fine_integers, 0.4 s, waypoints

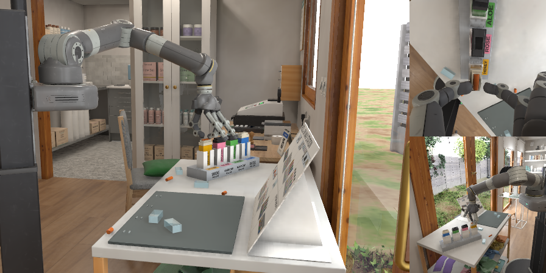R 585 -19 160, 2 -5 -100, 39 -92 6, 21, tips 0 -23 158, 30 123 158, 0 21 160, -30 124 157. Base. Camera -69 -1455 438, 41 90 -17, 91 -41 1
58519,-1901,15973,30226,6188,140,2079,0,-2279,15791,3034,12349,15813,0,2130,16024,-3034,12434,15736,0,0,0

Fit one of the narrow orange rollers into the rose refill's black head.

58439,-1915,16980,30228,6186,137,2154,0,-2341,15810,3034,12516,15643,0,2179,16019,-3034,12498,15659,0,0,-3
